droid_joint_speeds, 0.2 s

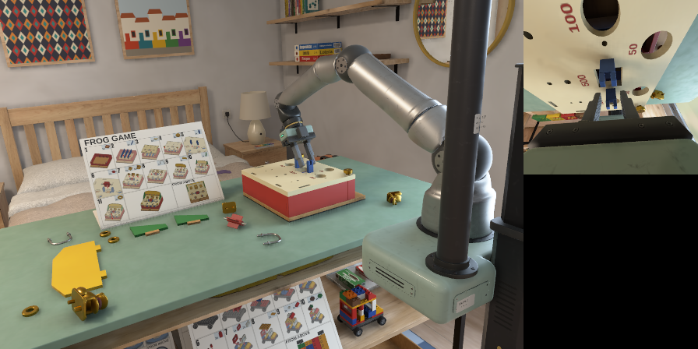R joints -3 54 1 63 0 95 1, 590 33 132, -52 -2 -85, 4 -100 0, 34. Torso joints 504. Base. Camera -511 751 502, 86 -42 -29, -46 -88 -7

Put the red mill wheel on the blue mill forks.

[-0.08, -0.02, 0.05, -0.38, 0.03, 0.31, 0.04, 0.68, 0.000, 0.000, 0.000, 0.00]
